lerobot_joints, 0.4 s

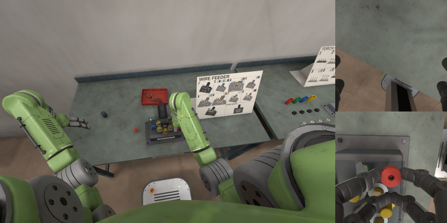R joints -15 -30 67 70 128 137 -39, 417 -109 123, -1 -1 -100, -100 -4 1, 18, tips 18 -17 145, 18 17 145, -18 4 145, -18 -5 145. L joints 34 -19 84 49 119 150 -156, 418 423 216, 0 0 -100, 49 -87 0, 126, tips 18 74 147, 18 -74 147, -18 -74 147, -18 74 147. Torso joints 843. Base. Head -8 58. Camera 100 -9 825, 52 -8 -85, -14 -99 0
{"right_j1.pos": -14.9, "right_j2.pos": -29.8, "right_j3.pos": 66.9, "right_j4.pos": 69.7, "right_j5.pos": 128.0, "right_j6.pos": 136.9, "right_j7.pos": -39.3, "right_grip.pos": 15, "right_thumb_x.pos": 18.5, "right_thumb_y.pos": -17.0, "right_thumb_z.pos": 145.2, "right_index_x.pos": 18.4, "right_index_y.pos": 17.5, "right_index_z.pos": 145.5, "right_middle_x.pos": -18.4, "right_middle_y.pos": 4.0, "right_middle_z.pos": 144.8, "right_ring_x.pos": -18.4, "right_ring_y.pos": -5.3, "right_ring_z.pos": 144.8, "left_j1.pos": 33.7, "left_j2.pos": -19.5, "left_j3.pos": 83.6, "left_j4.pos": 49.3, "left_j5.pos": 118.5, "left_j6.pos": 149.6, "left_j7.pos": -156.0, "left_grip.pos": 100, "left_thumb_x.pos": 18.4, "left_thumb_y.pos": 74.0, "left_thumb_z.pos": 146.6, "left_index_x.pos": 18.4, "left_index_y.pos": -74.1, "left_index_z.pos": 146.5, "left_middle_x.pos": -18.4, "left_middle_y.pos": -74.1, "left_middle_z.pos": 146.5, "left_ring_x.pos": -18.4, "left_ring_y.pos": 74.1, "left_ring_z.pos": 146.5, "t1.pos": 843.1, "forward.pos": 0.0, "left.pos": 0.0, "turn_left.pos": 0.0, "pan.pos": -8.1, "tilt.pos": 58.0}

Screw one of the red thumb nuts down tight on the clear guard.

{"right_j1.pos": -14.9, "right_j2.pos": -29.7, "right_j3.pos": 66.9, "right_j4.pos": 69.6, "right_j5.pos": 127.9, "right_j6.pos": 137.0, "right_j7.pos": -39.1, "right_grip.pos": 19, "right_thumb_x.pos": 17.5, "right_thumb_y.pos": -20.2, "right_thumb_z.pos": 145.2, "right_index_x.pos": 18.4, "right_index_y.pos": 20.4, "right_index_z.pos": 145.5, "right_middle_x.pos": -18.4, "right_middle_y.pos": 6.7, "right_middle_z.pos": 145.1, "right_ring_x.pos": -18.4, "right_ring_y.pos": -7.8, "right_ring_z.pos": 144.9, "left_j1.pos": 33.8, "left_j2.pos": -19.5, "left_j3.pos": 83.6, "left_j4.pos": 49.3, "left_j5.pos": 118.5, "left_j6.pos": 149.6, "left_j7.pos": -156.0, "left_grip.pos": 100, "left_thumb_x.pos": 18.4, "left_thumb_y.pos": 74.0, "left_thumb_z.pos": 146.6, "left_index_x.pos": 18.4, "left_index_y.pos": -74.1, "left_index_z.pos": 146.5, "left_middle_x.pos": -18.4, "left_middle_y.pos": -74.1, "left_middle_z.pos": 146.5, "left_ring_x.pos": -18.4, "left_ring_y.pos": 74.1, "left_ring_z.pos": 146.5, "t1.pos": 843.1, "forward.pos": 0.2, "left.pos": 0.1, "turn_left.pos": 0.0, "pan.pos": -8.2, "tilt.pos": 57.8}
